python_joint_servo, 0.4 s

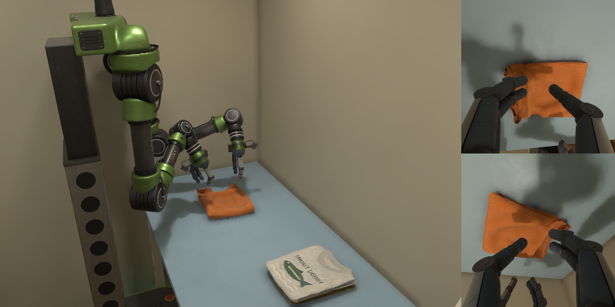R joints -55 -9 124 -42 -115 -75, 329 4 932, 19 18 -97, -45 89 8, 34, tips 0 -26 145, 12 25 147, -12 25 147. L joints -15 11 100 43 -102 108, 495 25 926, 0 -4 -100, -18 -98 4, 34, tips 0 26 146, 12 -25 147, -12 -25 147. Torso joints 678. Base. Camera -73 -1442 1693, 31 86 -39, 93 -35 -3
right.servo_j([-0.960, -0.163, 2.169, -0.736, -2.014, -1.304])
right.gripper.move(0.034)
right.move_thumb(0.000, -0.026, 0.145)
right.move_index(0.012, 0.025, 0.147)
right.move_middle(-0.012, 0.025, 0.147)
left.servo_j([-0.269, 0.191, 1.750, 0.754, -1.776, 1.879])
left.gripper.move(0.034)
left.move_thumb(0.000, 0.026, 0.146)
left.move_index(0.012, -0.025, 0.147)
left.move_middle(-0.012, -0.025, 0.147)
torso.move(0.678)
base.move(0.000, 0.000, 0.000)

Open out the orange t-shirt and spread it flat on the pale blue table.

right.servo_j([-0.915, -0.181, 2.198, -0.769, -2.013, -1.433])
right.gripper.move(0.035)
left.servo_j([-0.367, 0.251, 1.701, 0.723, -1.781, 1.914])
left.gripper.move(0.035)
